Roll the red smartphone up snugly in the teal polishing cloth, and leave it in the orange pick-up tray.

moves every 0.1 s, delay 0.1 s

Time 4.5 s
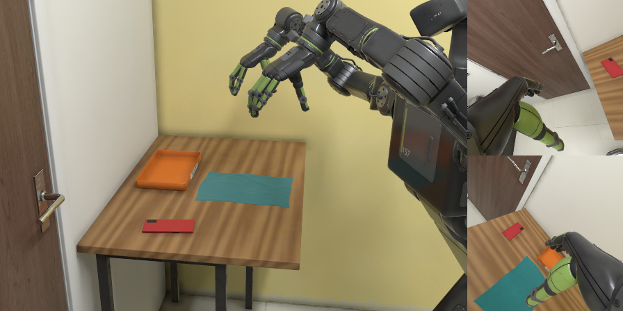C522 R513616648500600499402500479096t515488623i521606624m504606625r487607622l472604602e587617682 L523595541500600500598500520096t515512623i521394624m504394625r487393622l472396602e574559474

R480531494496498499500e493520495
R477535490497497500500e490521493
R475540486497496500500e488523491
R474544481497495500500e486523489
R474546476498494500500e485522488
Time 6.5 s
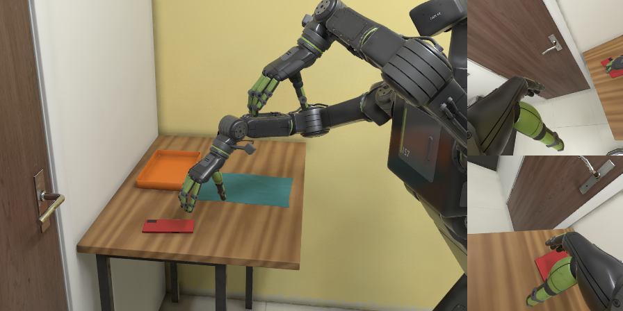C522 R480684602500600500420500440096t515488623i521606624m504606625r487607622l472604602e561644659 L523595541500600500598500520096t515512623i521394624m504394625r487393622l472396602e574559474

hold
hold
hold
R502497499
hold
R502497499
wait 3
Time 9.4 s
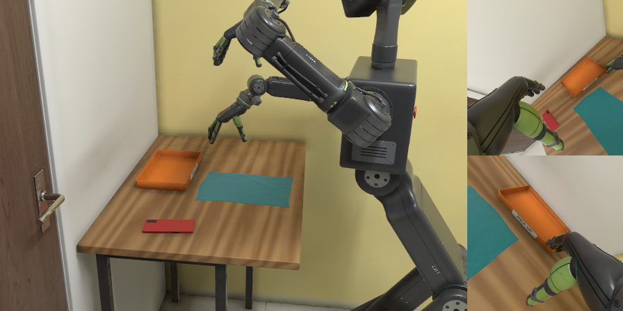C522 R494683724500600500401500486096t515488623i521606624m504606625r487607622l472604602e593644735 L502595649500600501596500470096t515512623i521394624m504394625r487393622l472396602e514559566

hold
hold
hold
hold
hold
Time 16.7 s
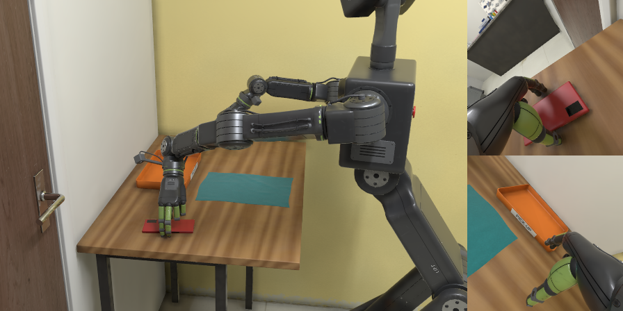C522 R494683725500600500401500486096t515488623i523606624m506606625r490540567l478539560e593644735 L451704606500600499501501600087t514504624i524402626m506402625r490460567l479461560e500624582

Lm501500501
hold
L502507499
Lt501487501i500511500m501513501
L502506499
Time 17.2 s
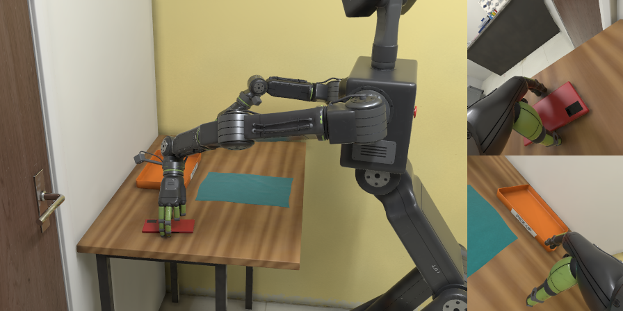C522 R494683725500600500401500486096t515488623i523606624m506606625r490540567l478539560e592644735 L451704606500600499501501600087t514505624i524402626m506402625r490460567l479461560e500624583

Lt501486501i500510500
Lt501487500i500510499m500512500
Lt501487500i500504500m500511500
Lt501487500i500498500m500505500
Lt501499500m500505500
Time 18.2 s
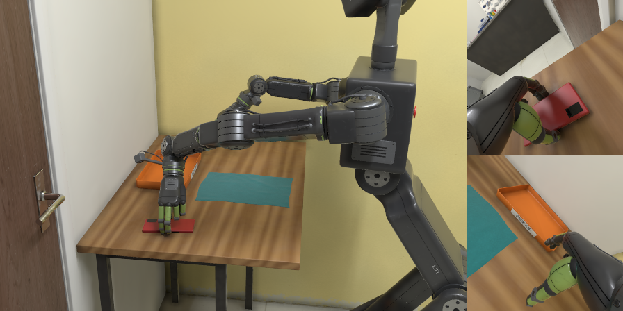C522 R494683725500600500401500486096t515488623i523606624m506606625r490540567l478539560e592644735 L451703606499600499501501600066t514498624i524416625m506416625r490460565l479461559e500624583

Lt503467497i499514499m500513498r500500497
Li499515499r500500497l501499498
Lr500500497l500500498
hold
Lr500499497l500500498
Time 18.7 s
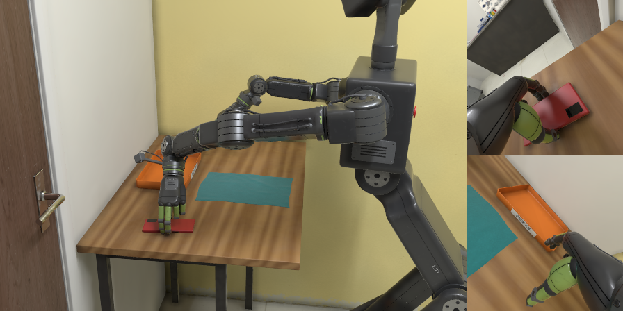C522 R494683725500600500401500486096t515488623i523606624m506606625r490540567l478539560e593644735 L451703606499600499501501600064t514497624i524417625m506417625r490460560l479460554e500624583

L503505497500499499500
L503502497
Rt500511501i500485501m500488500 L503494498r499499498l500499498
L502483498
R501498499t500513501i501488500m500488500 L504474502500503500500
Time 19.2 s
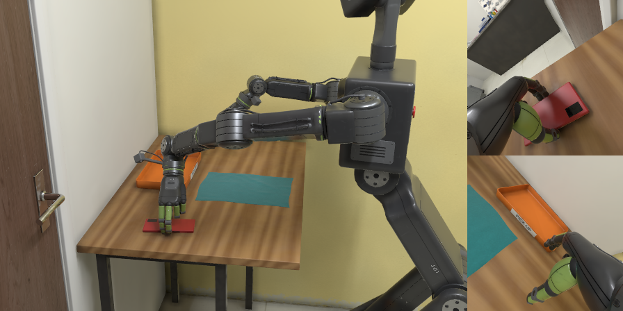C522 R494684725500600500401500486088t515494624i523596626m506599625r490540567l478539560e593644735 L451702606500600499500501600064t514496624i524417626m506416625r490459557l479459552e500623582

Rt500512500i501489500m500488500 L511474510500508500500m499514497r500498499l500499500
Rt500512500i500488500m500488500 L517482517500513500500
R501499500t500511500i500488500m500488500 L520491520500516500500
Rt500511500i500488500m500488500 L521497523500518500500
R500499499t500510500i500490500m500488500 L522498524501519500500
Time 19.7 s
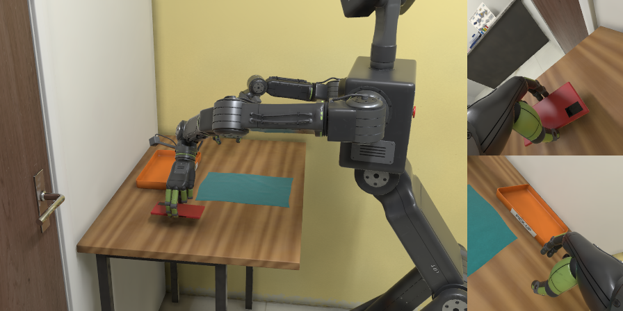C522 R494684725500600500401500486051t515512625i524577626m506580625r490540567l478539560e593644735 L458694614500600499521501598064t515496624i524417626m506416625r490457556l478458551e498614579

R500498499t500510500i500494500m501495500 L522498524501519499500
Rt500508500i500497500m501495500 L522498523500518499500
R500499499t500503500m500496500 L522499523500518500500
R500499500t500501499i500498499m500498499 L522499523500518500500
Rt500508498i499495499m500495499r500501498l501501498 L522498523501518500500
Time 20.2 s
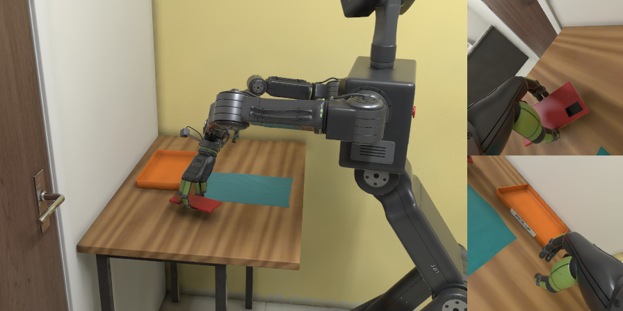C522 R494684725500600500401500486030t515524625i524568626m506569625r490540567l478539560e593644735 L470694627500600499553501585064t515496624i524417626m506416625r490457556l478458551e499611583

Rt500501500i500501500m500499500r500500499l501500500 L522498524501519500500
Ri500502501 L522499523500519500500
R500499499r500500501l500500501e500501499 L522499523500518500500e503506509
R500499500m500501500 L522498523500518500500e503507507
L522499524501518499500e503511507
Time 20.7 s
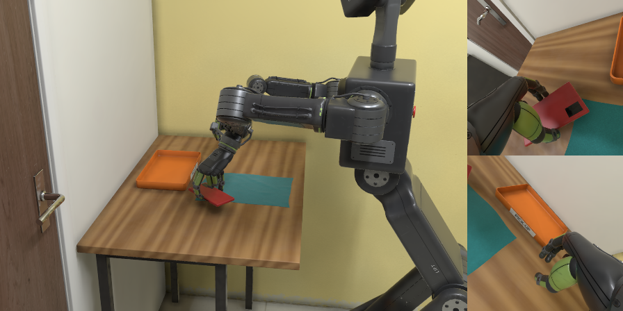C522 R493684725500600500401500486027t515525624i524568626m506568625r490540566l479539560e592644735 L481694640500600499579501562064t515496624i524417626m506416625r490457556l478458551e501610588

L522499524501519499500t501469496m500514497e503515507
L522499523501518500500e503517505
L523498523501518500500e504520506
R500498500 L522498524500519500500e505521506
L522498524500519500500e506521506
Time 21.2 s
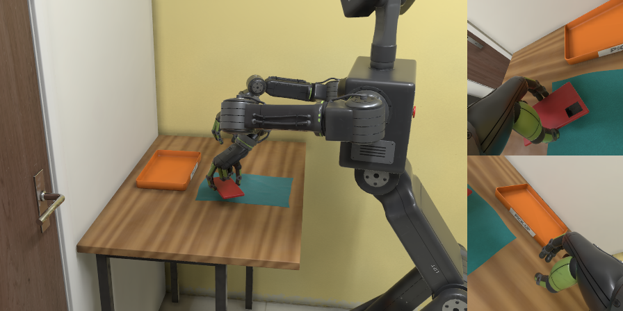C522 R493684726500600500401500486028t515525624i524568626m506568625r490540566l479539560e592644735 L493693654500600500595500531064t514496624i524417626m506416625r490457556l478458551e502617591

L522498523501518500500e507522507
L522499523501518500500e507521505
L522500523501518500500e509522508
L521500522501517500500e509520507
R500498499 L518503520501516500500e509518507
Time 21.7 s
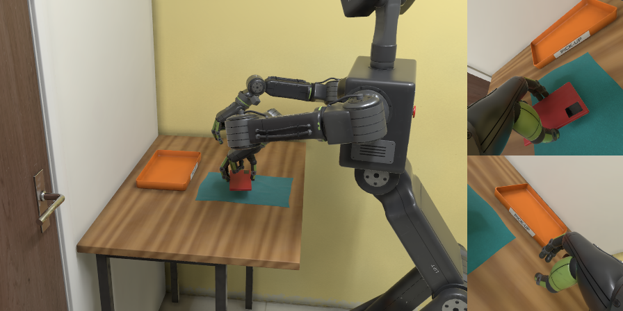C522 R493684726500600500401500486028t515525624i524568626m506568625r490540566l479539560e592644735 L504694667500600500600500498064t514496624i524417626m506416625r490457556l478458551e506629594

R500498500 L514509514501512500500e509519505
L507515506500506500500e510523501
L503514501e508519499
Le504509500
L501500499
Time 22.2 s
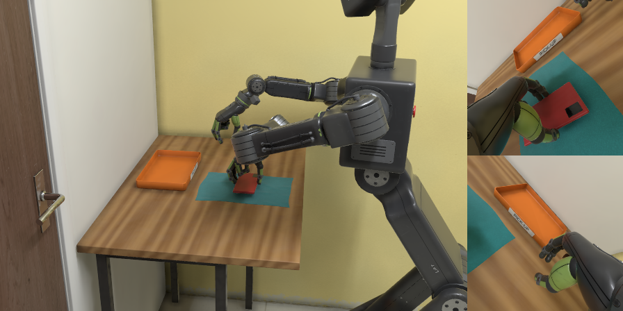C522 R493683726500600500401500486028t515525624i524568626m506568625r490540566l479539560e592644735 L509700673500600499599499483064t514495624i524417626m506416625r490457556l478458551e510639596

hold
hold
L500503500501500501500
L500507501e506510502
L501507501e507513501
L501504500e505510499
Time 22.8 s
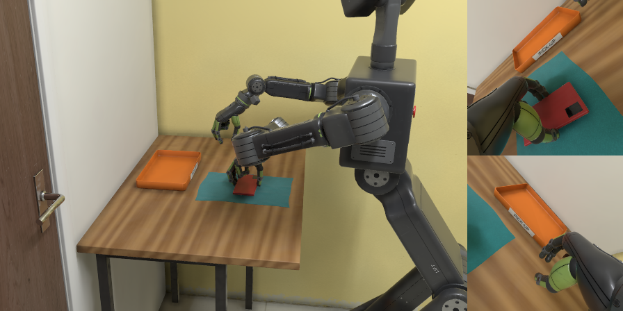C522 R493683726500600500401500486028t515525624i524568626m506568625r490540566l479539560e592644735 L509702673499600500599501483064t514495624i524417626m506416625r490457556l478458551e511642596

L501502499
hold
Lt503468496
hold
hold
hold
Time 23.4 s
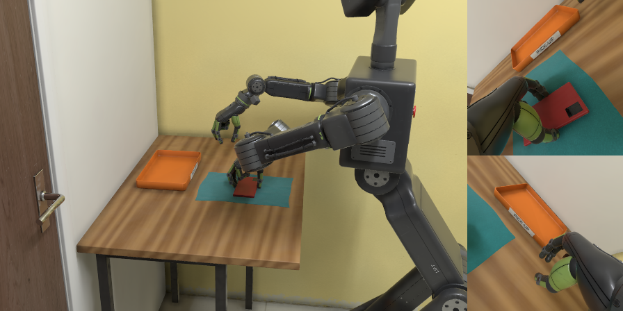C522 R493683726500600500401500486028t515525624i524568626m506568625r490540566l479539560e592644735 L509703673499600500599501483064t514495624i524417626m506416625r490457556l478458551e513644595

L500499499t502469496
Lt502477499i499510500m500509499r500501502l500501501
Lt501492501i500499500m500498500r500501503l501503503
Lt501503500i500491500m500491500r500502508l501502507
Lt500504500i500491500m500491500r500501505l501501506
Lt500505500i500492500m500492500
Li500498500r500500502l500500502
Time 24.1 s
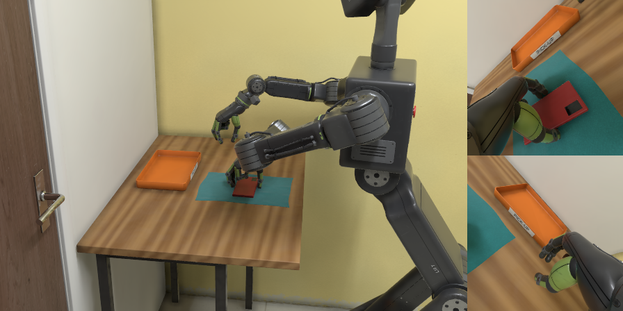C522 R493683726500600500401500486028t515525624i524568626m506568625r490540566l479539560e592644735 L509703673499600500599501483075t515498625i524407626m506408625r490459563l479461558e513644595

Lt500501500
Lr500500502
L501494499t500499500
L501489499r500501501
L500485499m500501500r500501501
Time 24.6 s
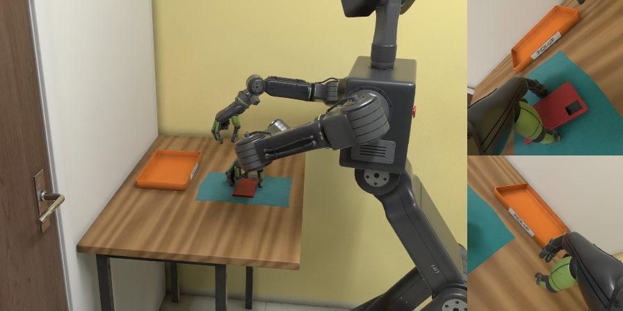C522 R493683726500600500401500486028t515525624i524568626m506568625r490540566l479539560e592644735 L509702674499600500599501483079t515500625i524406626m506405625r490459565l478461559e513644595

L499484498t500495500i500504500m500506500
L493486495t500489500i500510500m500512500
R500499497 L485489493t500489500i500510500m500512500
R498501492 L481492491500502500500t500490500i500510500m500512500
R496503485 L482495491500504500500t500490500i500510500m500512500
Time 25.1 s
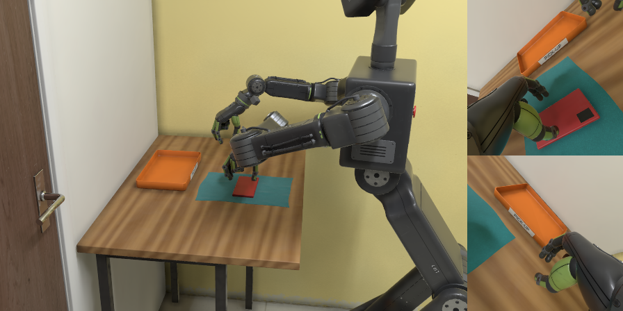C522 R493684726500600500401500486028t515525624i524568626m506568625r490540566l479539560e592644735 L505695672499600500599501483057t515489625i524416626m506417625r490460566l478461559e510640593

R494504479 L482497490500506500500t500491500i500511500m500512500
R492506476 L482498490500507500500t500491500i500506500m500505500
R491507474 L482499490500507500500t500497500i500507500m500505500e493498484
R491507473 L482499491500507500500t500496500e494499484
R492506474 L482499491500507500500t500497499i500504499m500502499
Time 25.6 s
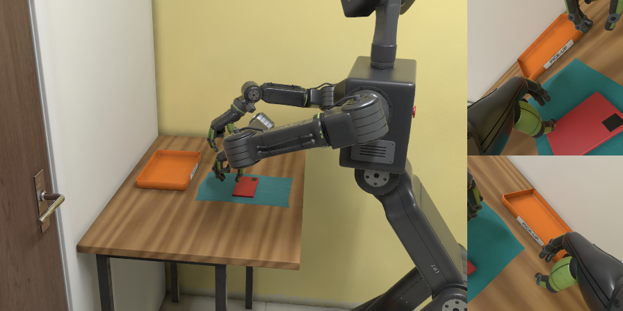C522 R488687714500600500401500486028t515525624i524568626m506568625r490540566l479539560e587648732 L495695667500600500596500472033t515478625i524430626m506430625r490460566l478461559e505637585

R492506474 L482499490500506500500t501489497i499506498m500505498r500500498l501500499
R492507474 L482499490500506500500t500499500i500500499m500500501r500500501l501500500
R492507475 L482499491501507500500i500498501m500499501r500500501
R492507477 L481499491501507500500l500500501
R493507480 L482500491500506500500
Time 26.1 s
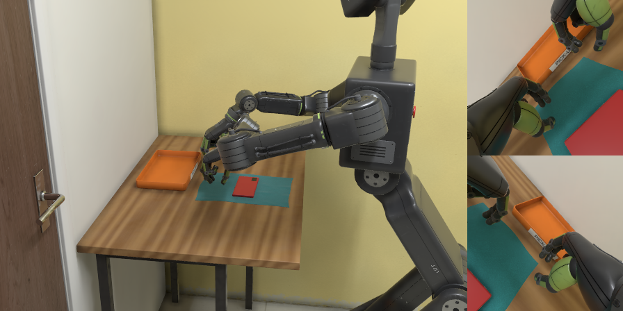C522 R484692701500600500401500486028t515525624i524568626m506568625r490540566l479539560e581652726 L484695663500600500591500460027t515474624i524432625m506432625r490460566l479461559e502635577

R496507485 L484501492500505500500
R498508491 L487503494500504500500
R500509495 L491506497
R501509497 L493508498500501501500
R501509499 L495508499
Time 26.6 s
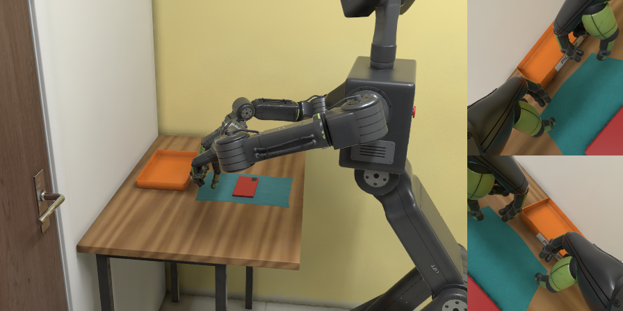C522 R482697696500600500401500486028t515525624i524568626m506568625r490540566l479539560e578656722 L477697660500600500588500453028t515475624i524432626m506432625r490460566l479461560e500634572

R500508499 L495507499
L497505499
L500501499
hold
hold
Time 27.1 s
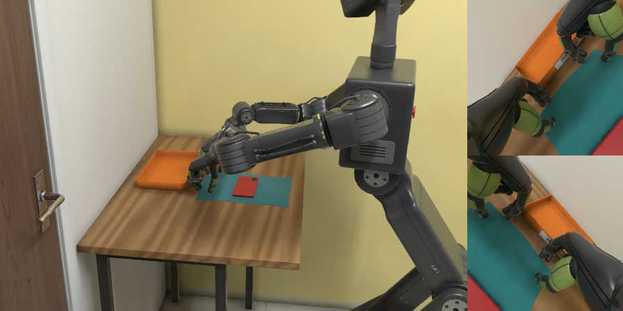C522 R481700696500600500401500486028t515525624i524568626m506568625r490540566l479539560e578657722 L475700660499600500588500453028t515475624i524432626m506432625r490460566l479461560e501636573

R501499499 L500499499
R501502499 L499502499
R500505500 L499505500501501499500
R500508499 L500508500
R501509499 L500508499
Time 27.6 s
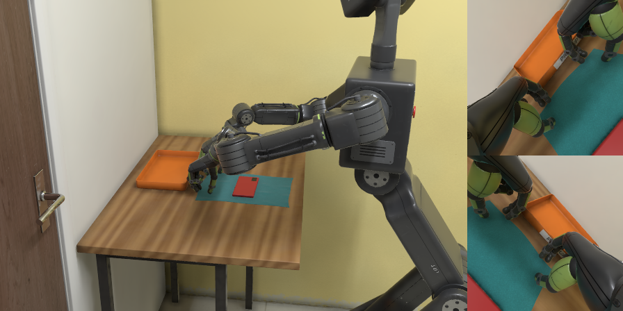C522 R481701696499600500401499486028t515525624i524568626m506568625r490540566l479539560e578657721 L475702661500600500588500452028t515475624i524432626m506432625r490460566l479461560e501636573

R501508499 L501507499
R501506499 L501506498
Li500499500
hold
Ri500500499
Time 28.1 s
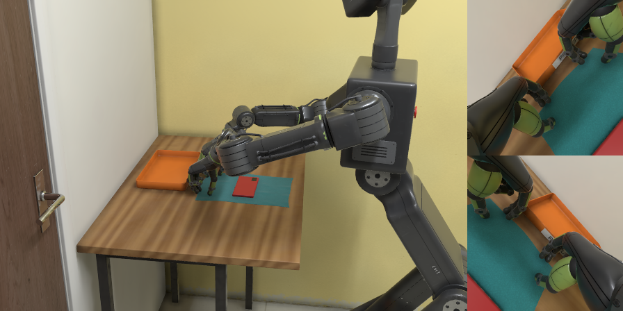C522 R481703696499600500401499486028t515525624i524568626m506568625r490540566l479539560e578658721 L474703661500600501588501452028t515475624i523432625m506432625r490460566l479461560e502637573

Rt500505500i500494499m500495500 L501505498t500495500i500505500m500505500
R503505499i500495500 L502504498
Rm500495500 L503504499i500505500m500505500
R503505499t500505500i500497500m500496500 L503505499t501494500i500505500m500504500
R504505498t501505500i500497500 L503504499t501494500
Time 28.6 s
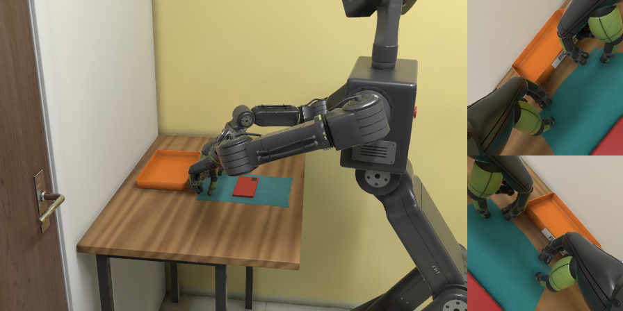C522 R482703696500600500401499486021t514527624i524563625m506563625r490540566l479539560e578658721 L475703661500600501588501452021t514473625i523437625m506437625r490460566l479461560e502637573

R504505498t501506500 L504504499t502495499
R503504498t502504499m500498500 L503505499t503488497i499505498m500505498r500500498l500500498
R503504498t503511497i499495498m500495498r500500498l500500498 L503504499t503483495i499508497m500508497r500500497
R504504498t503517495i499492498m499492497r500500497 L504504498r500500497l501500497
R504504498t502515495i499493498m499493497r500500497l501500497 L504503498t501491497i500504499r500500497
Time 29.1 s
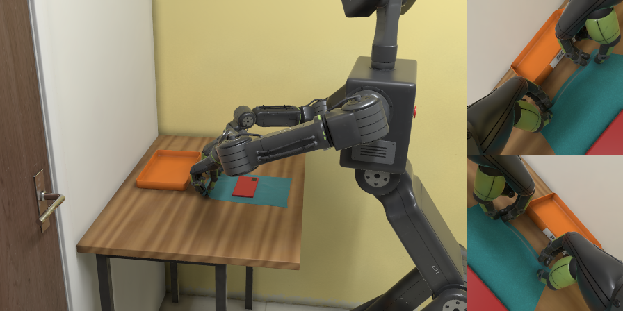C522 R483703695499600500401499486007t515536623i523558624m506557624r490540565l479539559e579658721 L476704661500600501588500452000t516458622i523445623m506445623r490460564l479461558e502637573

R504503498t501509497i499495499r500500497 L504503498t501493497i499504499m499503499r500500497l501499497
R505503498m500496499r500500497l501501497 L504503498r500500497
R505504499t501507498i499496499r500500497 L505504498r500500497l500500498
R504504499t501508498i500495499m500496499r500500497l500500498 L505504498i500505499m500503499r500500497l500500498
R504505498m500496498r500500497l500500498 L504505498t501493498l500500498
